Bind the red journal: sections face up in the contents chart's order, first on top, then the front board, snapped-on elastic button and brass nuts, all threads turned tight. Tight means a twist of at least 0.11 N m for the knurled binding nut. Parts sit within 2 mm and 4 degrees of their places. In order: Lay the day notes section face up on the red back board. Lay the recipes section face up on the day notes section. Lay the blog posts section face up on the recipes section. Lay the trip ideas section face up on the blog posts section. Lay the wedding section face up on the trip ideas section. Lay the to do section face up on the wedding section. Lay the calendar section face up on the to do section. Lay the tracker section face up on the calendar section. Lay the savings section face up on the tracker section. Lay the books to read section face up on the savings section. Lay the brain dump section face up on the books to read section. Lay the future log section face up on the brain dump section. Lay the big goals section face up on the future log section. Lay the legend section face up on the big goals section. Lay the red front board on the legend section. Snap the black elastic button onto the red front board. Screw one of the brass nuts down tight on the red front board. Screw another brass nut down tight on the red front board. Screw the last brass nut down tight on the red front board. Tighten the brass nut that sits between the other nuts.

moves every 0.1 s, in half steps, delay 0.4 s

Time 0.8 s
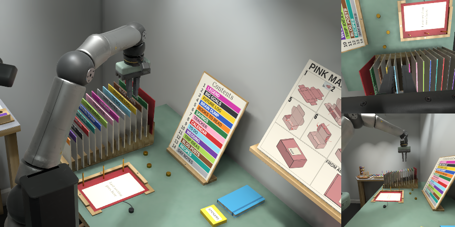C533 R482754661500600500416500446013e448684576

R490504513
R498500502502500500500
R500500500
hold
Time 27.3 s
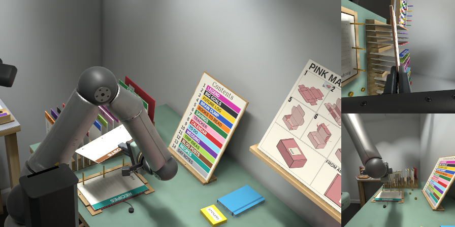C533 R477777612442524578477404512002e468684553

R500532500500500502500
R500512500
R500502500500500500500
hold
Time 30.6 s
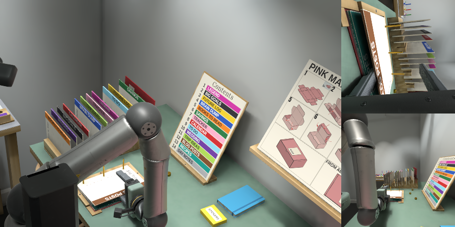C533 R477809608448514585492401512080e495711559

R486404524493474469500
R477410543492468462500
R476418553492464460500
R475426557490462458500
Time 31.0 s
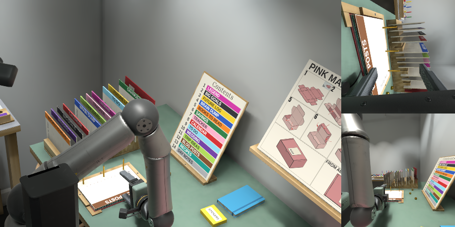C533 R480802602446517583487402512080e491704555

R474434561491462456500
R474442563491462454500
R476450565491460454500
R474456567491460452500
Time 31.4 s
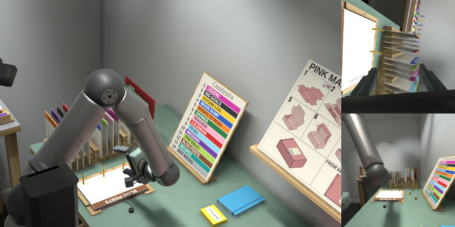C533 R476782610436538567459410512080e467684555

R476462567489460452500
R475468569489460452500
R475476571489460452500
R473482573489460454500
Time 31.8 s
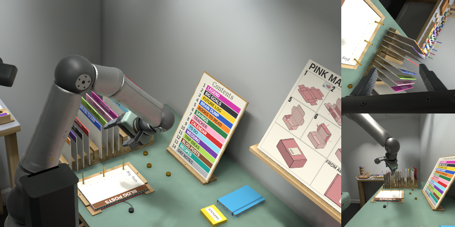C533 R471769624438565543428431501080e449676555

R474486577491460454500
R473494581491462454500
R469502586491462454500
R467510580492468462500
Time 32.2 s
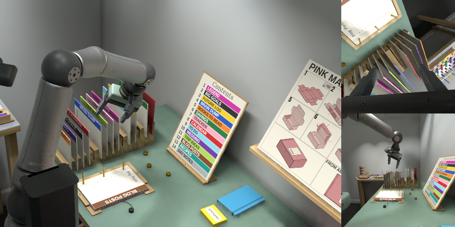C533 R465761639457588519410461479080e441675560

R470516562494480475500
R480514537498490486500
R494506515
R500500502
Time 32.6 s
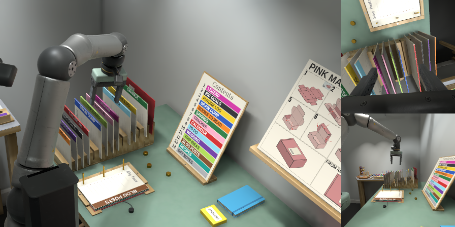C533 R459760657487599503412490454080e436679573

hold
hold
R500500500500500500460
R500500500500500500460
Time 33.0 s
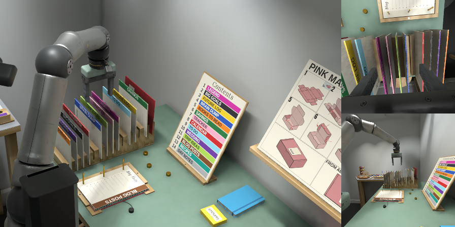C533 R454762667500600500416500445080e433683581

R500500500500500500460
R500500500500500500473
hold
hold
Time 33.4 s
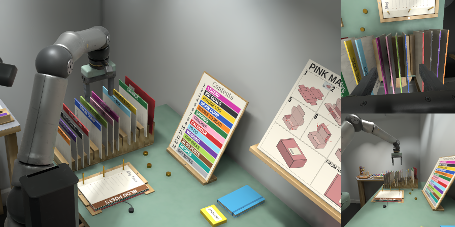C533 R454762667500600500416500445065e433683581

R494506511
R482516528
R474540538
R474568540
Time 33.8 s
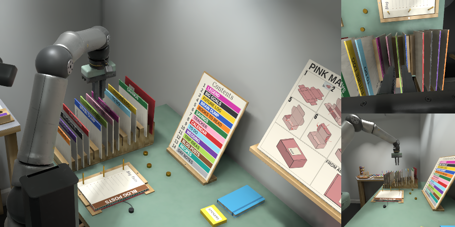C533 R454762667500600500416500445012e433683581

R479580531e506532539
R489570517
R497556504
R500546500
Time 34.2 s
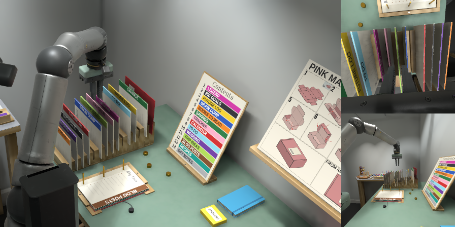C533 R451766672500600500416500445012e433686586

R500530500
R500512498
hold
hold
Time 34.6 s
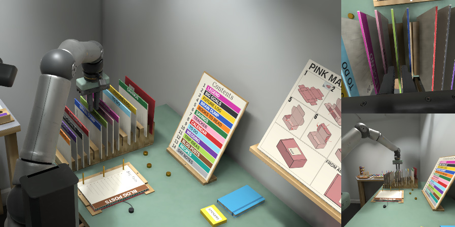C533 R448782676500600500416500445012e434692592

R502498500500500500487
hold
R500500500
hold
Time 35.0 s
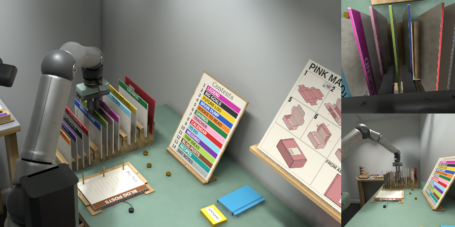C533 R448786676500600500416500445012e434693593

R500496500
R500470500
R503438496
R508406487
R516386478
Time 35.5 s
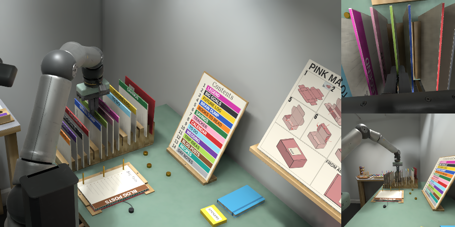C533 R448786676500600500416500445002e434693593

R524382463
R532390450500500502500
R541406433501504506500
R547426420502510512500
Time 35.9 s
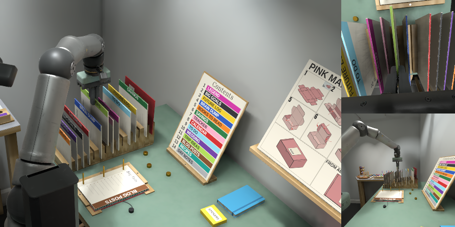C533 R450770674500600500416500445002e433689589

R542454411504522525500
R536482410506532539500
R527502419509538548500
R521512428509540550500
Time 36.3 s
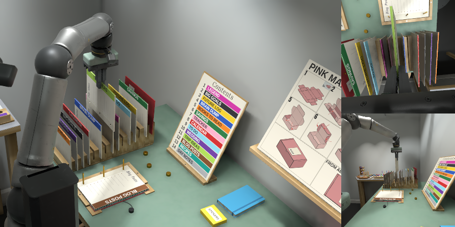C533 R457747661497600501415498447002e434681576

R516520436509542550500
R515526440510542550500
R515530442510542550500
R517534444510542552500
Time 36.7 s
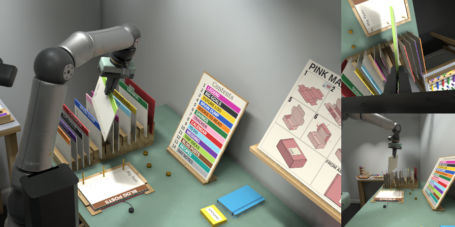C533 R464744643468594512409473469002e437674561

R516542446509540550500
R518548448509540550500
R518556448509540550500
R520566450509540548500
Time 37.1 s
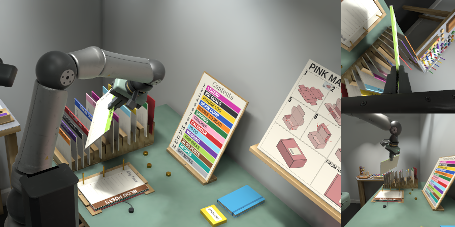C533 R468751628440571537423436497002e441673552

R519578456509538544500
R518588460508534542500
R517600468506530537500e609566525
R512610477505524531500
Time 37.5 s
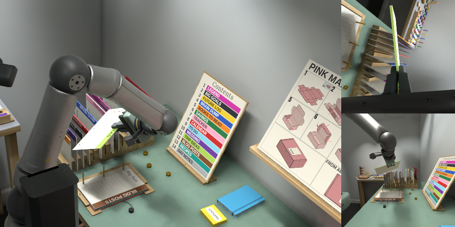C533 R472763616434542562454412511002e452676553

R506612487505518523500
R503606494502514514500
R500578498501508508500
R500548500
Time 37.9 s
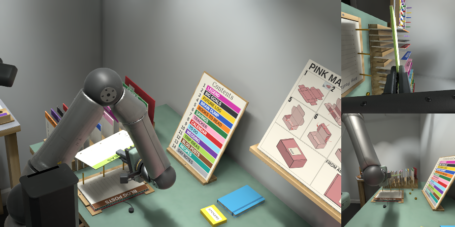C533 R476782609441522577481403513002e468686557

R500522500
R500506500
hold
hold
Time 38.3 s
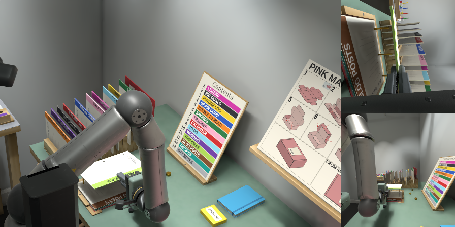C533 R476802608446514583492401512002e488704562

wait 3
R500502500502500502500
R500504500
R500508500
R498508500
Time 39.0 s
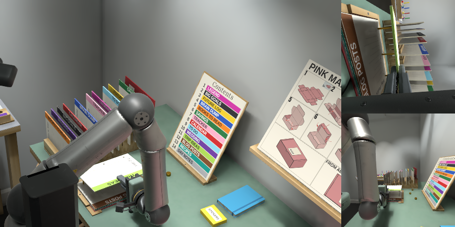C533 R476804608445515583492401512002e490707563

R500510500
R500510500
R500510500
R500510500
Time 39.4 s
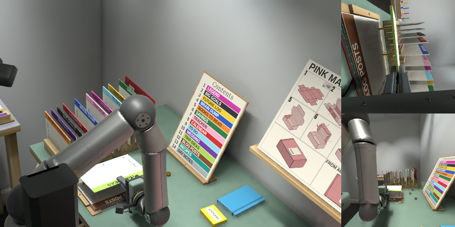C533 R476805608445514583493401511002e491708563

R500510500
R500510500
R500508500
hold
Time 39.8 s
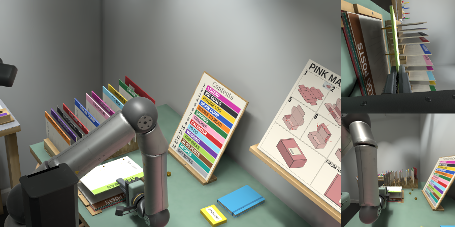C533 R476807608445513583493401511002e492710564

hold
hold
R500500500500500500540
R500500500500500500540
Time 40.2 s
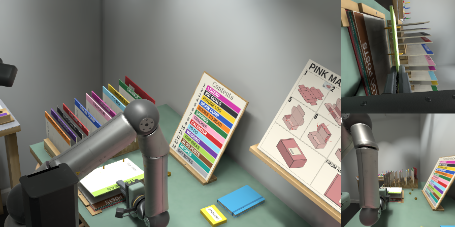C533 R476809608445514583493401511002e493712564

R500500500500500500540
R500500500500500500535
hold
hold
R508496489
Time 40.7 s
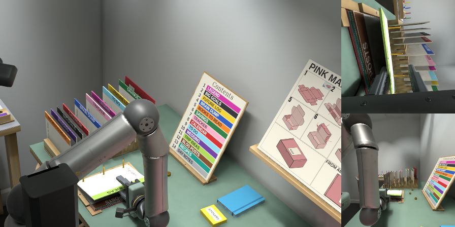C533 R476809608445514583493401512048e493712564

R521492469
R522472463499496494500
R512438474498490488500
R493412493497482479500
